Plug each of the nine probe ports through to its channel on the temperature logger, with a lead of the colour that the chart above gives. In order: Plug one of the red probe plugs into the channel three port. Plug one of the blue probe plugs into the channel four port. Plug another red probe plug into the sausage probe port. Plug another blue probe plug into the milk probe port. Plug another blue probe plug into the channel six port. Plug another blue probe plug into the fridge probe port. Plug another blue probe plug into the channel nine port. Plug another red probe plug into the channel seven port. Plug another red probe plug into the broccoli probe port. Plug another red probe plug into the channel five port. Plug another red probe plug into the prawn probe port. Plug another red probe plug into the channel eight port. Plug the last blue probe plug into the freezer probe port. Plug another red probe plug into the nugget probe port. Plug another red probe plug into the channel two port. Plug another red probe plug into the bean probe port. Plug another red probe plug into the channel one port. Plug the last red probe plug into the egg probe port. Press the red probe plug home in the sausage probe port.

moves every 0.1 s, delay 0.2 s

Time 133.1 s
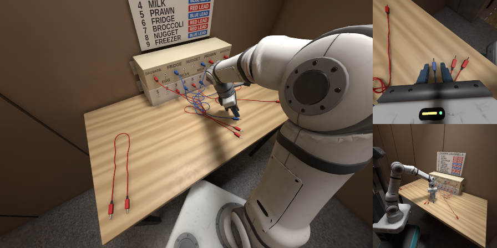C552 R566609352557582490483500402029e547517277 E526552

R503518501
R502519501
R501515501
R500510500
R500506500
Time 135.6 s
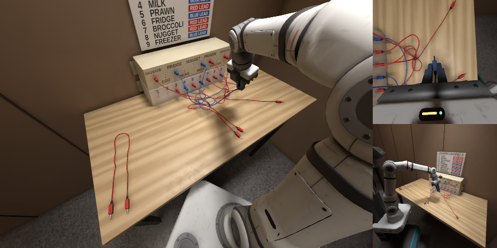C552 R566583370532592524561500421011e551513264 E526552

R498492532501461500500
R498495531502461500500
R497496532504462499500
R497497533506462499500
R496497534508462500500
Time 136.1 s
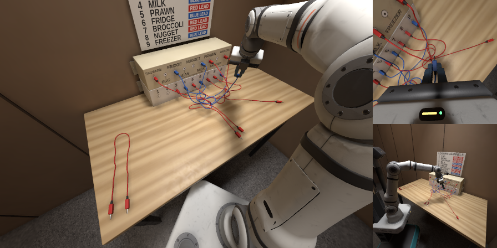C552 R565578386509592537597500476011e554515271 E526552

R494498536510463501500
R488499544511465503500
R482500550511469503500
R479503548508478503500
R479504540505488502500
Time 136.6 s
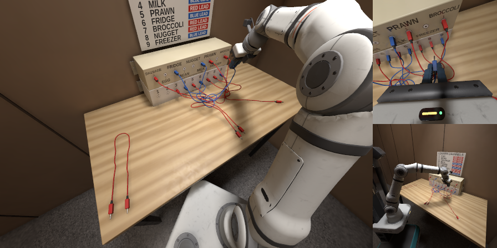C552 R561577406480586547592501539011e558520284 E526552

R483503528503495501500
R488503518
R494501508
hold
hold
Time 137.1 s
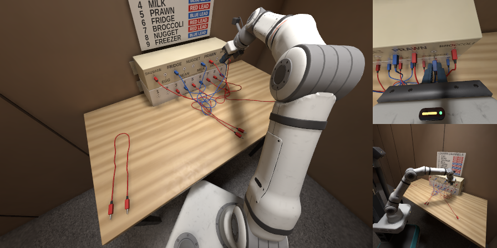C552 R553579422470582549585500553011e559529300 E526552

hold
hold
R499499502
R498499504499499500500
R497500505
R497500505
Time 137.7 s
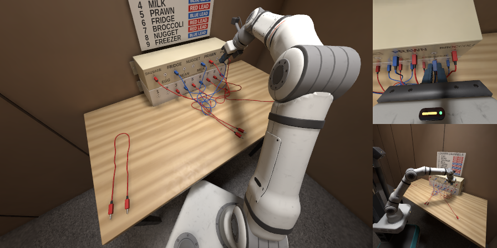C552 R553579423470582549585500553011e559530301 E526552

R496499505
R496500505
R496500505501500501500
R496500506
R496500507
